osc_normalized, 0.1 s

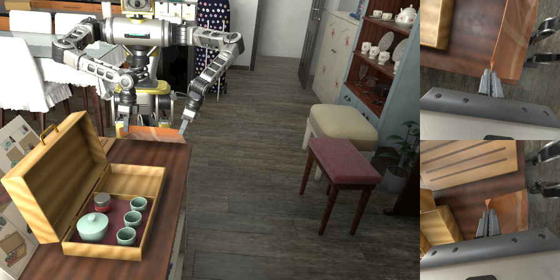R 452 -18 109, 7 -9 -99, -99 11 -8, 2. L 482 212 117, 5 -34 -94, -99 13 -9, 3. Base. Camera 1645 204 726, -87 10 -48, 8 100 6

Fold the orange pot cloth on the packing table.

[0.114, -0.013, -0.001, -0.004, -0.036, -0.012, 0.93, 0.113, -0.013, 0.002, -0.004, -0.035, 0.005, 0.90, 0.000, 0.000, 0.000]
